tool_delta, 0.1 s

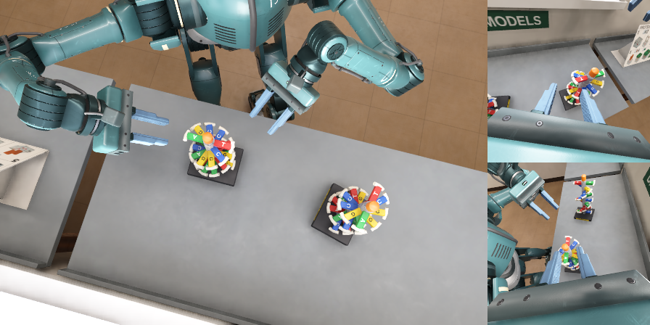R -155 675 202, 72 69 1, 0 2 -100, 30. L 52 757 252, -54 65 -54, -71 0 71, 45. Base. Camera 1110, 1 98 20, 100 -1 0

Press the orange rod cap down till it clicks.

done
